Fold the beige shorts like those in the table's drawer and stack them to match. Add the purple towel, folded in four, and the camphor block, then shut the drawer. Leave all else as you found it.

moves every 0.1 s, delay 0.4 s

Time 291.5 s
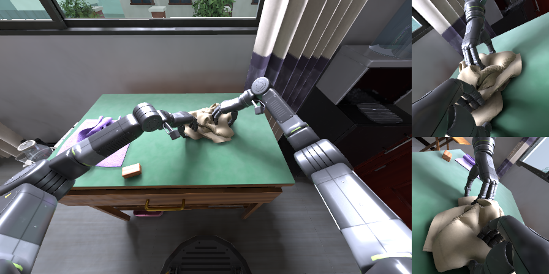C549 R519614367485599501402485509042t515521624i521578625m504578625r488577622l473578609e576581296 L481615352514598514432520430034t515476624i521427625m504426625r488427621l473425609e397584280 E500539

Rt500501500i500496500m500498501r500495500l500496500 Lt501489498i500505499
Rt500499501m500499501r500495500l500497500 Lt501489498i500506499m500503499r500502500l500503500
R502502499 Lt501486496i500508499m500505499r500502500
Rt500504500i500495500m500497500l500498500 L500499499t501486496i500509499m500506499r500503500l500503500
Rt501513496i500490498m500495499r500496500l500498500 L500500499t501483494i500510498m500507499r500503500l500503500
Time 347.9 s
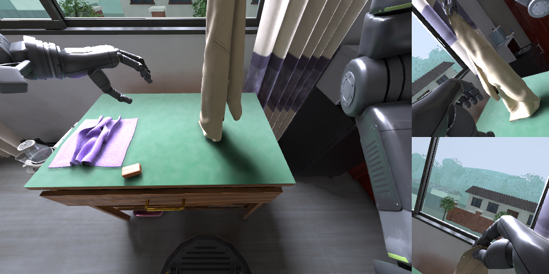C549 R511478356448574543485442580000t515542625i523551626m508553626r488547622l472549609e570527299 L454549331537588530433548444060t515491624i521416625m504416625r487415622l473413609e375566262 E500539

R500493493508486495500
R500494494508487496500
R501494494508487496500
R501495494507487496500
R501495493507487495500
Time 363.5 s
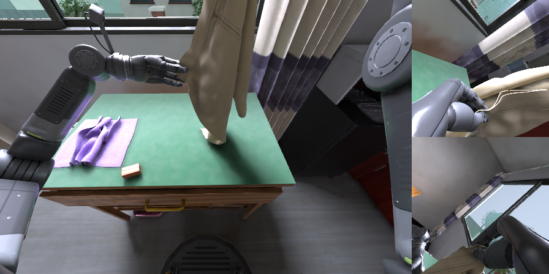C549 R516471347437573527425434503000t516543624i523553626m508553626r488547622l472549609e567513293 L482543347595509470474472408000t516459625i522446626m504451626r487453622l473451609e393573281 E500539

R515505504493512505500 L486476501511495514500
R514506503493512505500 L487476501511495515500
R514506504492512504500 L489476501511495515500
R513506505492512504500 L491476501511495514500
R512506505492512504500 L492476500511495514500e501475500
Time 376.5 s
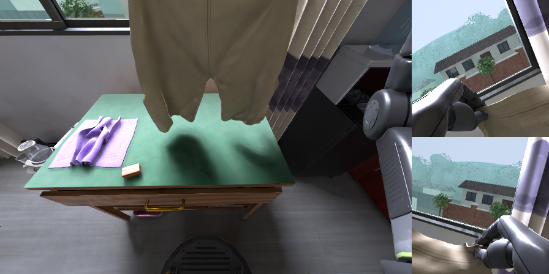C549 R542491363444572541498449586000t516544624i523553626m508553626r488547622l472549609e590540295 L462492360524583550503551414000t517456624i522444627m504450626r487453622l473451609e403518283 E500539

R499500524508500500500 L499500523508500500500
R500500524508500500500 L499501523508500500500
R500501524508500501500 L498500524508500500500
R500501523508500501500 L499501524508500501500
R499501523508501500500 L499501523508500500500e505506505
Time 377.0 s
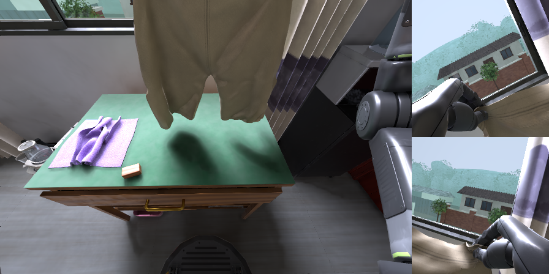C549 R542492372444568547498442582000t516544624i523553626m508553626r488547622l472549609e587542297 L462492370524578558502559419000t517455624i522444627m504450626r487453622l473451609e404521286 E500539

R500501523508501500500 L499502523508500500500
R500502522508500500500 L499501523508500500500
R500501522508500500500 L499501523508500500500
R500502523507500500500 L500502523508500500500
R499502522507500501500 L499503522508500500500
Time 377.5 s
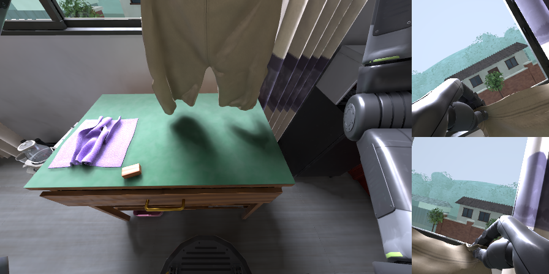C549 R542492385444561556498432573000t516544624i523553626m508553626r488547622l472549609e583544298 L461492383523570567502569428000t517455624i522443627m504450626r487453622l473451609e407524288 E500539

R500503522508500501500 L499503522508500500500
R499505522507501500500 L499505522507500500500
R500507522507501500500 L500507522507500500500
R499508521507500500500 L500509521507500500500
R500510520507500500500 L499510520507499500500
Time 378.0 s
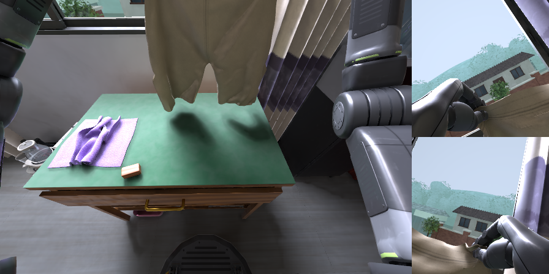C549 R541494398443554562498424564000t516544624i523553626m508553626r488547622l472549610e578544300 L461493396523561576501578437000t517455624i522444627m504450626r487453622l473451609e410528292 E500539

R499510518506500500500 L500510518506499500500
R500509514505500500500 L500509515505500500500
R500506510504500500500 L500506511504500500500
R500504506503501500500 L500504507503500500500
L500501502
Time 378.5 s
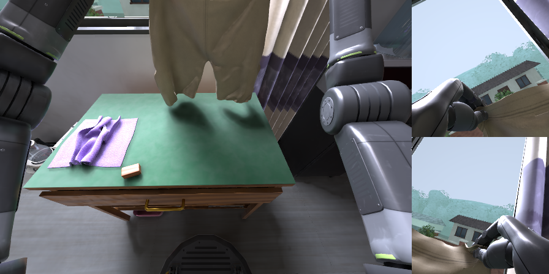C549 R541498410443546568499417555000t515544624i523553626m508553626r488547622l472549610e571542301 L460498407523552582501584446000t517455624i522444627m504450626r487453622l473451609e416533295 E500539

R500500498501500500500
L500499498
hold
hold
hold
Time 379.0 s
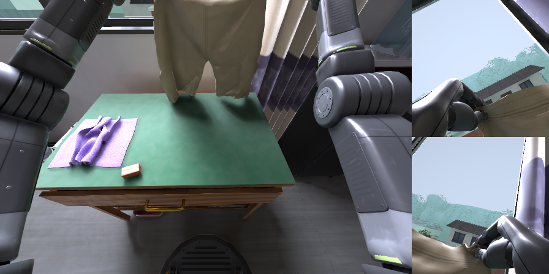C549 R541501416443542571499414550000t515544624i523553626m508553626r488547622l472549609e567538301 L460501414523547585501587451000t517455624i522444627m504450626r487453622l473451609e420536297 E500539

hold
R500499495
hold
hold
hold
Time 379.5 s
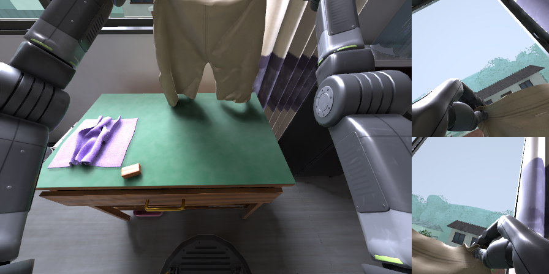C549 R541501416443542571499413550000t515544624i523553626m508553626r488547622l472549609e567537301 L460501414523547585501587451000t517455624i522444627m504450626r487453622l473451609e420536297 E500539

hold
hold
hold
hold
R500499496
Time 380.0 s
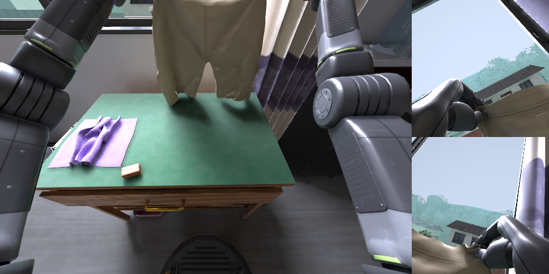C549 R541501415443542571499413550000t516544624i523553626m508553626r488547622l472549609e567538301 L460501414523547585501587451000t517455624i522443627m504450626r487453622l473451609e420536297 E500539

R500504495499500500500 L501503497
R501510494498500500500 L501509495499500500500
R501516492497500500500 L500516493497500499500e491507499
R500518490496500500500 L500518491496500499500e488507497
R499517487495500500500 L501516487495500500500e489507498
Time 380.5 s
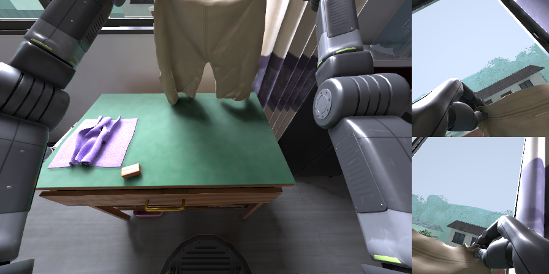C549 R541501415443542571499413550000t516544624i523553626m508553626r488547622l472549609e567539301 L460501414523547585501587451000t517455624i522443627m504450626r487453622l473451609e420536297 E500539

R500514484495500500500 L501514485494500500500
R500512481494500500500 L501511482494500500500
R501511479494500500500 L500510480494500500500
R500510477493500499500 L500509477493500500500
R500509476493500499500 L499509476493500500500
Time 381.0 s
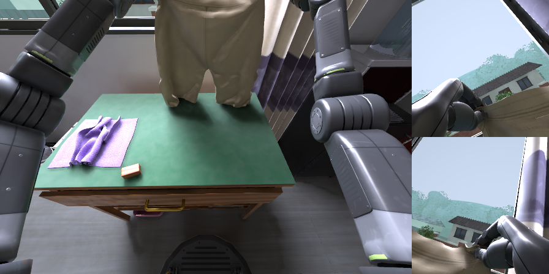C549 R541509412443546568499417555000t515544624i523553626m508553626r488547622l472549609e572550301 L461509410523551583502585447000t517455624i522443627m504450626r487453622l473451609e414540296 E500539

R500509476494500500500 L500509476494500500500
R500509476494499500500 L500510476494500500500
R501510478494499500500 L500510478494500500500
R501510479494500500500 L500511479494500500500e488500493
R501512479494500500500 L501512480494500500500
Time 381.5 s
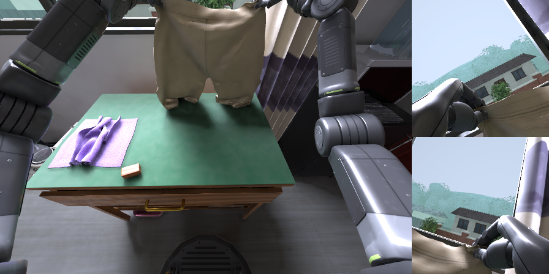C549 R541516402444553564499423564000t515544624i523553626m508553626r488547622l472549609e579561299 L461515401523560576502578438000t517455624i522443627m504450627r487453622l473451609e407542293 E500539

R500513480495500500500 L500512480495500500500
R500513481495499500500 L500512481496501500500
R500513481495499500500 L500513482495500500500
R500513481495500500500 L500514482495500500500
R501514482496500500500 L500514482495500500500
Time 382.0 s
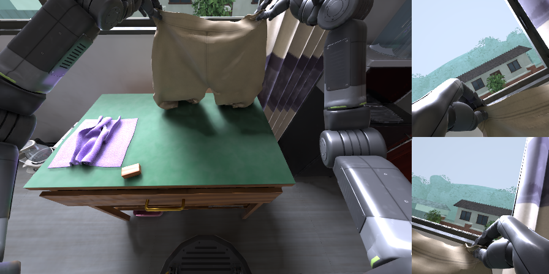C549 R542522392444559558499430571000t516544624i523553626m508553626r488547622l472549609e585568296 L461522390523568570502572430000t517455624i522443627m504450627r487453622l473451609e400544290 E500539

R501514482496500499500 L500514482496500500500
R501515482495500499500 L500515482496500500500
R500515482495500500500e511510491 L501516482495500500500
R500516483495499500500 L500515483495500500500
R500515485496499500500 L500514485496500500500
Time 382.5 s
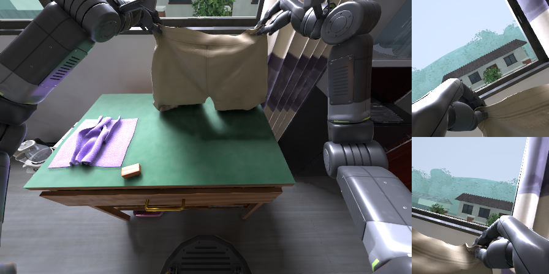C549 R542529383444563553499435576000t515544624i523553626m508553626r488547622l472549609e589575292 L461529381523573564502566425000t517455624i522443627m504450627r487453622l473451609e396546287 E500539

R500511487497500500500 L500512487497500499500e494501495
R500509490497500500500 L500509490497500500500
R500506492 L500505492
L500503495499501500500
L500501498
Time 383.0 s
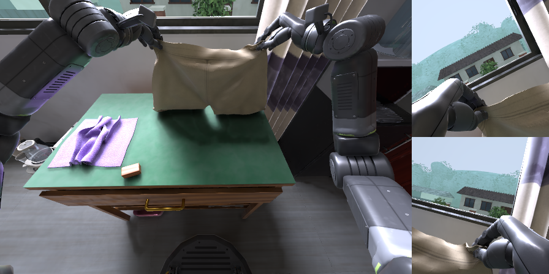C549 R542538374444567548498441581000t516545624i523553626m508553626r488547622l472549609e594580288 L462537373523577559503560420000t517454624i522443627m504450627r487453622l473451609e392549284 E500539

R500498499
Lt505459473
hold
hold
hold
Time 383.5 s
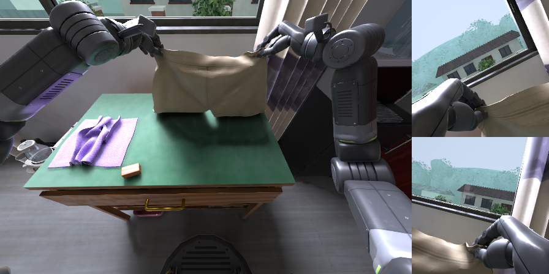C549 R542541372444569546499443582000t516545624i523553626m508553626r488547622l472549609e596582286 L462541370524579557502558419000t517454624i522443627m504450627r487453622l473451609e390549282 E500539

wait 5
R500499498 L500499498499500500500
R500503494498500500500 L499503494498501499500
R500508489497500500500 L499508489497502499500
R500513483496500500500 L498513483496503498500
R500517480495500500500 L498516480495504497500
R500518478494500500500 L497518478494505496500
R499518478494500500500 L498518478494505497500
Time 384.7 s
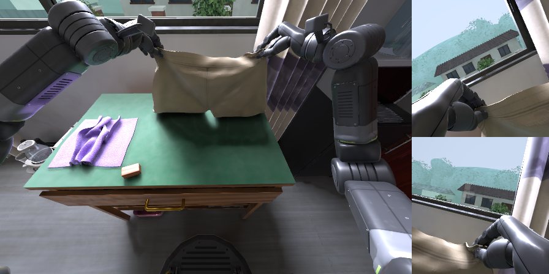C549 R542542370444569545498445583000t516545624i523553626m508553626r488547622l472549609e596583286 L462542369525580555502556417000t517454624i522443627m504450627r487453622l473451609e390549282 E500539

R499518478495500501500 L498518479494504497500
R499519479494499501500 L498519479493504497500
R500519479494499500500 L498519479493505497500
R500518479494500500500 L498518478494505497500
R500519478494500500500 L498519478494505497500
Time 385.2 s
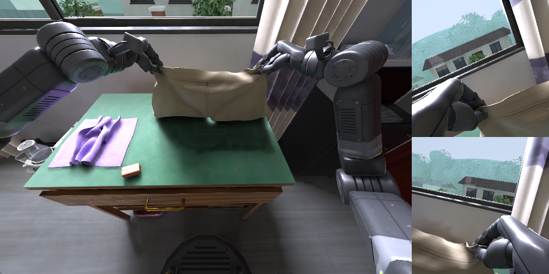C549 R542551361444573539499452588000t516545624i523553626m508553626r488547622l472549609e600588281 L461551359533583546498549413000t517454624i522443627m504450627r487453622l473451609e384553276 E500539

R500519478495500500500 L498518479494505496500
R500519478495499500500 L498519479494505497500e489502483
R500519479494499501500 L499519479494505497500
R500518479494500501500 L499519478493505497500
R500519479494500500500 L498520479493504497500
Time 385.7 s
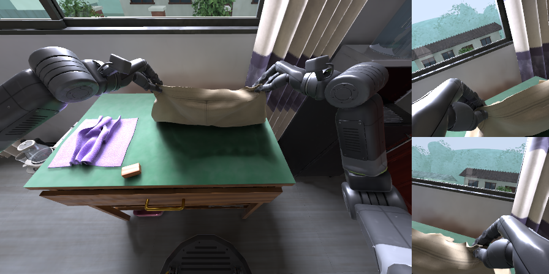C549 R542561350443575532499460592000t516545624i523553626m508553626r488547622l472549609e604593274 L460561349540585534494540408000t517454624i522443627m504450627r487453622l473451609e378557269 E500539

R500519479494500500500 L498519479494504497500
R501519479494500500500 L498519479494504497500
R501519478495500501500 L499519479495504497500
R500519478495499501500 L500519479495504497500
R500519478496499500500 L500519478496503498500
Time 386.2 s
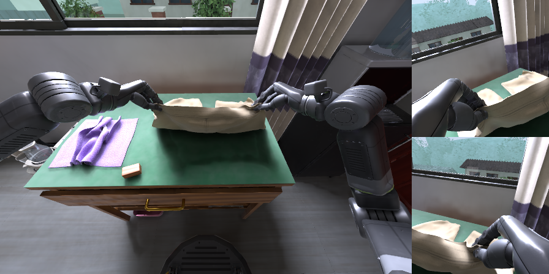C549 R541572340442578525499469595000t516545624i523553626m508553626r488547622l472549609e607598265 L460572338547586521489530405000t517454624i522443627m504450627r487453622l473451609e373559261 E500539

R500519479496499500500 L499519478496503498500
R500519479496500500500 L499519479496503498500
R501518479496500500500 L499519479496503498500
R501518479496500500500 L499519479497503498500
R501519478496500500500 L499520479497503498500
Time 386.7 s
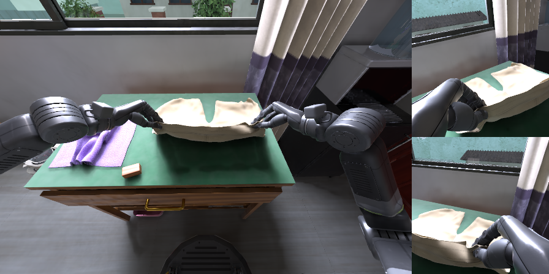C549 R542582329441579518499477597000t516545624i523553626m508553626r488547622l472549609e611602256 L460582328552585512484523404000t517454624i522443627m504450627r487453622l473451609e369561253 E500539

R500520478495500500500 L500520479496503498500
R501519478496500500500 L500519479496503498500
R501519479496499501500 L500518479496503498500
R501520479496499501500 L500519478496503498500
R501520478495500500500 L499520478496502499500
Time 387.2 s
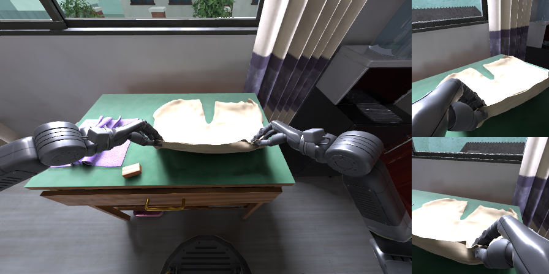C549 R542592319441580513499483599000t516545624i523553626m508553626r488547622l472549609e614606244 L459592317556583504480518404000t517454624i522443627m504450627r487453622l473451609e366561244 E500539

R501519479496500500500 L500520479497502499500
R501517481496500500500 L500518481497503498500
R501515484497500500500e498504479 L500514485497503498500
R501511488497500500500 L500511489
R500508491 L500508491499501499500
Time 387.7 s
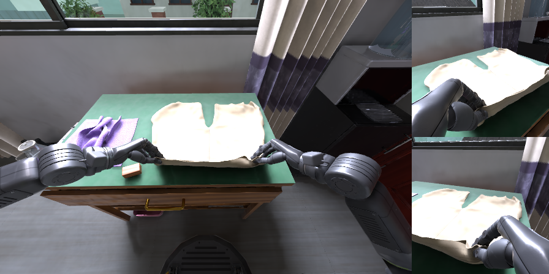C549 R542602309440580507499490600000t516545624i523553626m508553626r488547622l472549609e615608231 L459602307558581496476512404000t517454624i522443627m504450627r487453622l473451609e364560237 E500539

hold
R500501498 L500501498499500500500
hold
R501500500
hold
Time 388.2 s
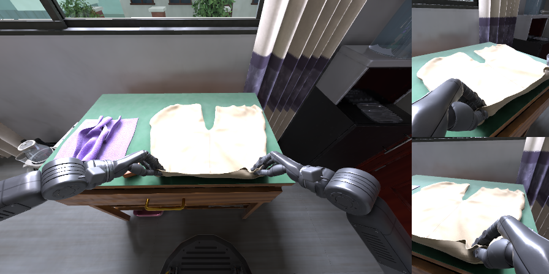C549 R542608302440580504499494600000t516545624i523553626m508553626r488548622l472549609e615609221 L459608300560580492474510404000t517454624i522443627m504450627r487453622l473451609e363559233 E500539

hold
hold
L501499501
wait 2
L500500500
hold
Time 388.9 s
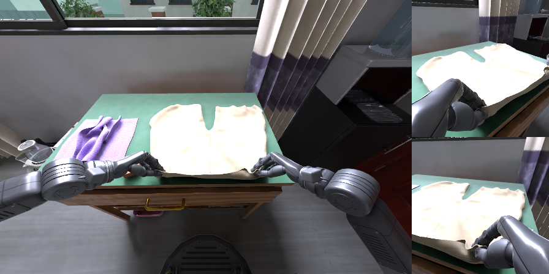C549 R542608302440580504499494600000t516545624i523553626m508553626r488548622l472549609e615609220 L459608300560580491474509404000t517454624i522443627m504450627r487453622l473451609e363559233 E500539

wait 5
R501500499500498500500 L501499499502504502500
R501500498500497500500 L501499499504508504500
R502500497500496500500 L501499498506512507500
R502500496500495500500 L501500498508514508500
R502500496501494500500 L501499498509515509500
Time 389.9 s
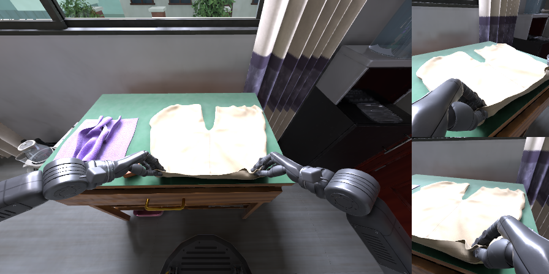C549 R542608302440580504498494600000t516545624i523553626m508553626r488548622l472549609e615609221 L460609300560580491473509404000t517454624i522443627m504450627r487453622l473451609e363560234 E500539

R501500496501494501500 L501500498508515509500
R501500496501494501500 L501499497508516509500
R502500496501494500500 L501499497508516509500
R502500496501494500500 L500499497509515510500e503500509
R502500495501495500500 L500500497509515510500
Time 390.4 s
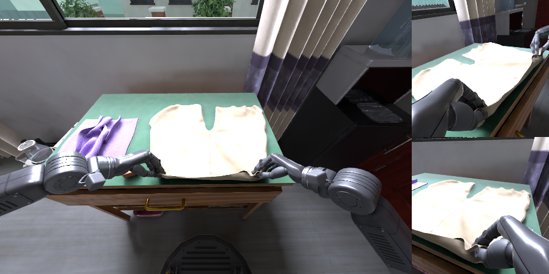C549 R543609300440580499490494599000t516545624i523553627m508554627r488548622l472549609e617607219 L460609299547588490452515414000t517454624i522443627m504450627r487453622l473451609e364560236 E500539

R502501495500495500500 L501500497509516509500
R502501495500494500500 L501501497508516509500
R503501496501494500500 L500501497508515509500
R503500496501494500500 L499500497508515510500
R503500496501495500500 L499500497508514509500
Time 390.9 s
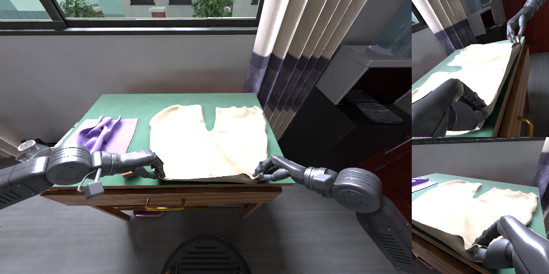C549 R543610298440580495481492598000t516545624i524554627m508554626r488548622l472549609e618604217 L460610298529595493428517432000t517454624i522443627m504450627r487453622l473451609e365561240 E500539

R503500497501495500500 L499500498507512508500
L499501498505509506500
R503500499500498499500 L499500499503506504500
L498500499
R503499499500499499500 L498499500501501501500
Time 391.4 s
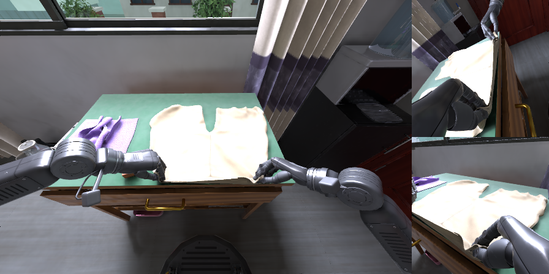C549 R544610296440579490472491596000t517545624i524554627m508554626r487548622l472549609e620603216 L460610297514599500412513455000t518453624i523443628m504450627r487453622l473451609e366563245 E500539

hold
R502499500 L498500500500500501500
hold
hold
hold
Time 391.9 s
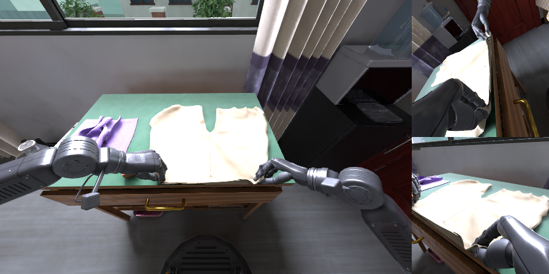C549 R544610295440579488469491595000t517545624i524554627m508553626r487549623l472549609e620602216 L460610297510599504408511462000t518453624i523442628m504450627r487453622l473451609e367563247 E500539

R500499500500500500500
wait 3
L498499500
Rt504538476i495473486m497486492r500500499l499502500
Rt501517490i497491496m497498496r499508500l498508501
Rt499487499i499510499m498515499r499519501l498521501
Rt499474501i499518499m500516500r500521500l501526500
Rt500472501i498520498m500518499l502519499
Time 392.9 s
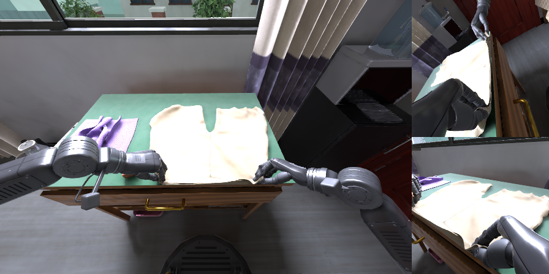C549 R544611295440579488469491595000t517545624i524554627m508553626r487548622l472549609e620602216 L460610297510599504408510463000t518453624i523442628m504450627r487453622l473451609e367563247 E500539

Rt500481501i498514499m499511500r501509499l502508499
Rt500494500i499504500m500505500r501506499l501503499
hold
Rt500502500r500502500
hold
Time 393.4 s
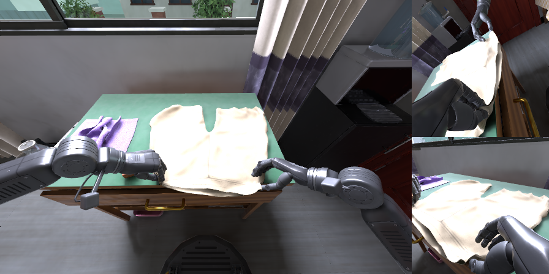C549 R544610296440579488469491595036t515521624i521573625m504572625r487570622l472575610e620602216 L459610297509600504408510462000t518453624i522443628m504450627r487453622l473451609e366563246 E500539

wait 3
R500500501
R500500502
hold
R500499501
hold
hold
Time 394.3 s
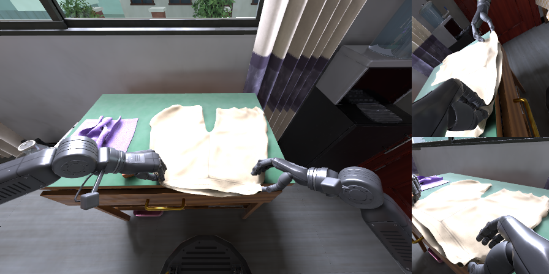C549 R544611296440579488469491595040t515519624i521574626m504574625r488575622l473577609e620602216 L459610297509600504408510462000t518453624i522443628m504450627r487453622l473451609e367563246 E500539

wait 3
R508495498t500496500i500504500m500504500r500504500l500504500
R517489496500500499500t500495500i500505500m500505500r500505500
R523484495
R524481495501500499500t500498500i500501500m500501500r500501500
R518480497502498496500t500494500i500505500m500505500r500506500l500503500
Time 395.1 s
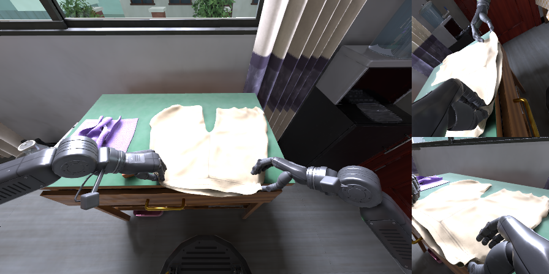C549 R544611296440579488469491595040t515519624i521574626m504574625r488575622l473577609e620602217 L459610297509600503408510462000t518453624i522443628m504450627r487453622l473451609e367563246 E500539

R510480499504496493500i500505500
R505480503505494489500l500503500
R503481505506493487500l500503500
R502481506507492486500
R502481507507491486500
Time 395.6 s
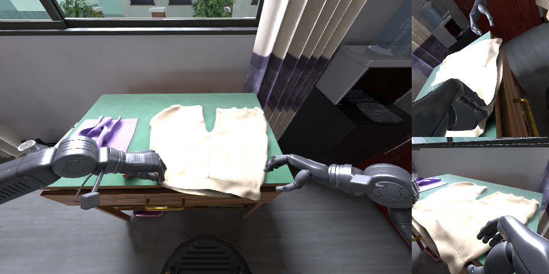C549 R554603294442581489468490594051t515514624i521580626m504580625r487580622l473582609e624597213 L459610297509600504408510462000t518453624i522443628m504450627r487453622l473451609e366563247 E500539

R502481508507491486500
R503482510507492486500
R502484510507493487500
R503485510507493487500e506469517
R503485512507493487500e499492524
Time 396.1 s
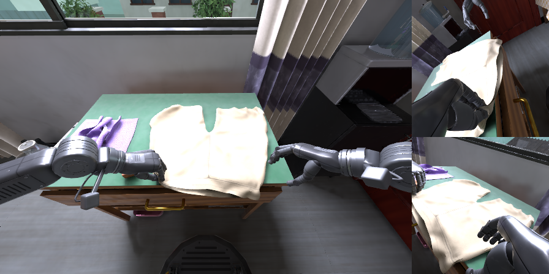C549 R556594297462592492454489588059t515509624i521584626m504584625r487585622l473586609e631583223 L459610297509600503408510462000t518453624i522443627m504450627r487453622l473451609e366563246 E500539

R503485514507492487500
R503485516507492487500
R503485516507492486500
R503486516507493486500
R503488514506493488500
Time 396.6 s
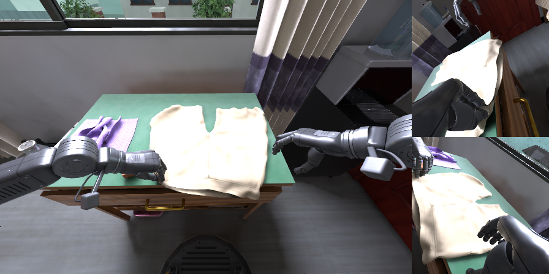C549 R559587303486599500441491580059t515509624i521584626m504584625r487585622l473586609e635567234 L459611297509600504408510462000t518453624i522443628m504450627r487453622l473451609e367563247 E500539

R502490512505495491500
R502493509503496493500
R501495505502498495500
R500498502501499498500
hold
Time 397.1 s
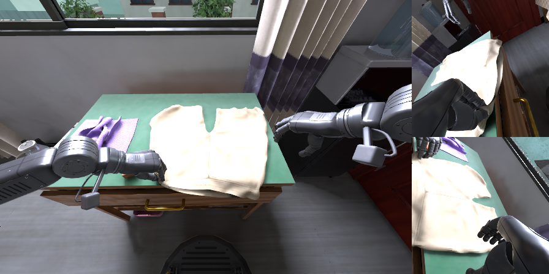C549 R561581311508599511429498571059t515509624i521584626m504584625r487585622l473586609e630572250 L459611297509600503408510462000t518453624i522443628m504450627r487453622l473451609e367563246 E500539

R500499499
hold
hold
hold
hold
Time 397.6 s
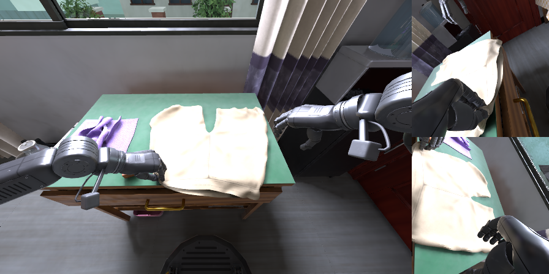C549 R562579314514598515427500568059t515509624i521584626m504584625r487585622l473586609e628573255 L459611297509600503408510462000t518453624i522442628m504450627r487453622l473451609e367563246 E500539

L502499499 B500501500
L503499499 B500503500
L505499498 B501505500
L505499498 B501506500
L507499499 B501508501
L509499498 B501509501
L511499498 B501510500
L512499498 B501511500
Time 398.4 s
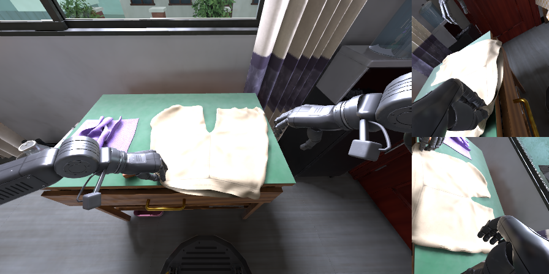C549 R562579314514598515427500568059t515509624i521584626m504584625r487585622l473586609e628573255 L460611297509600503408510462000t518453624i522443628m504450627r487453622l473451609e367564247 E500539

L513499498 B502512501
L513499497 B502513501
L515500497 B502514500
L516499497 B501515500
L517499497 B502516501
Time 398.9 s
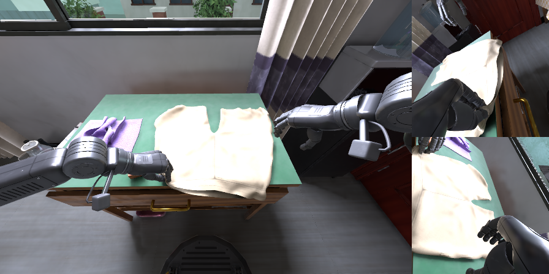C549 R562579314514598515427500568059t515509624i521584626m504584625r487585622l473586609e628573255 L465611296509600503408510462000t518453624i522443627m504450627r487453622l473451609e369566252 E500539

L517499497 B502516501
L517499497500501500500 B502516501
R500499499 L518499497 B502517501
L518499497 B502517501
L518499497 B502517501
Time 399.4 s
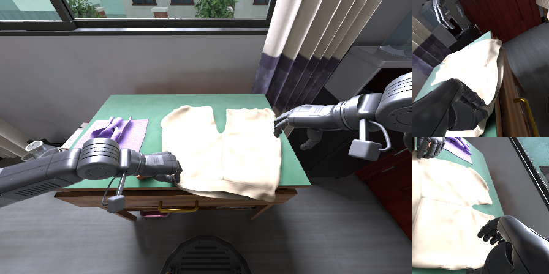C549 R562579314514598515427500568059t515509624i521584626m504584625r487585622l473586609e628573255 L473611296509600503408510462000t518453624i522442628m504450627r487453622l473451609e373569259 E500539

L517499497 B502517500
L517499497 B502516500
L517499497 B502516501
L516499497 B502515501
L516498497 B502515501
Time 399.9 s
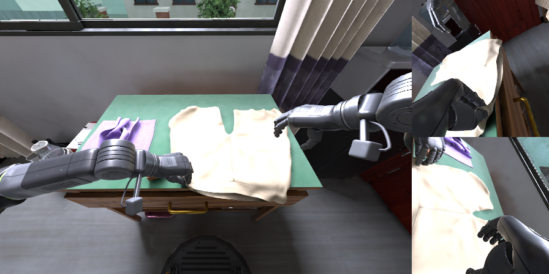C549 R562579314514598515427500568059t515509624i521584626m504584625r487585622l473586609e628573255 L482611295509600503408509463000t518453624i522443628m504450627r487453622l473451609e379573268 E500539

L515499497e513502513 B501514500
L513499497e512501512 B501513501
L512499497 B501512501
L511499498 B502510501
L510499498 B501509500
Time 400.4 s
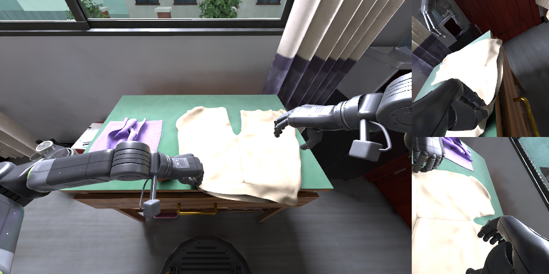C549 R562579314514598515427500568059t515509624i521584626m504584625r487585622l473586609e628573255 L491611294509600503408509463000t518453624i522443627m504450627r487453622l473451609e387577275 E500539

L509499498 B501508500
L507499498 B501507500
L506499498 B501506500
L504499499 B500504500
B500503500
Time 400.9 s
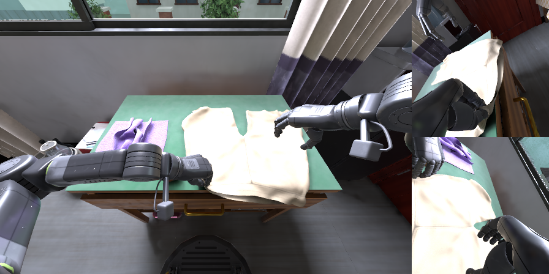C549 R562579314514598515427500568059t515509624i521584626m504584625r487585622l473586609e628573254 L497611293509600503408509463000t518453624i522443627m504450627r487453622l473451609e393578280 E500539

L501499498
hold
L500499499
hold
hold
